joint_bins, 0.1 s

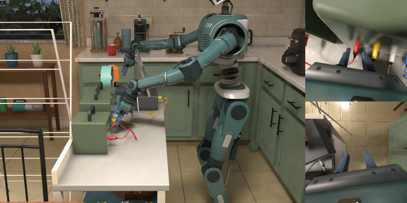R joints 54 48 -52 70 -127 68 4, 615 -416 946, 41 -10 -91, 17 -97 18, 42. L joints 63 47 -87 79 -125 48 44, 591 298 867, 46 -1 -89, -1 -100 1, 35. Torso joints 487. Base. Camera 417 1870 1494, 0 -95 -31, -100 0 0

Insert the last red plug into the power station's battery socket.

128 140 132 140 135 134 127 115 131 138 130 148 125 139 137 87 128 128 128 128
